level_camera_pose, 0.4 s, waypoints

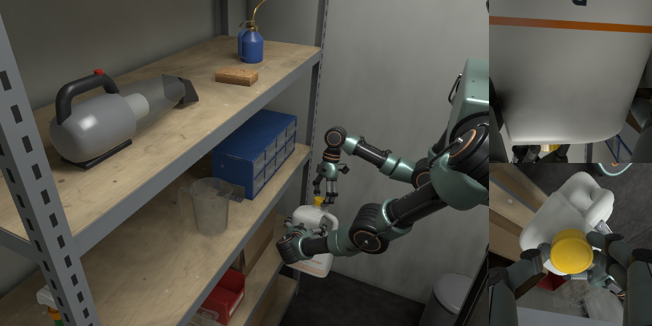R 276 826 1090, -16 95 -26, 37 -19 -91, 37, tips 0 -28 145, 12 24 146, -12 28 146. L 225 911 1058, 37 31 88, -92 -3 40, 105, tips 0 61 145, 12 -60 147, -12 -62 147. Camera 1741, 0 52 85, 100 0 0
R569706523484595474537481409037t500500500i500500500m500500500 L556728514537531588408497540105t500500500i500500500m500500500

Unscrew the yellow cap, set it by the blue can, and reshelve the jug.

R569705523484595475561489421022t500530487i500477492m500474491 L556728514538531587409497541090t500466500i500530500m500530501
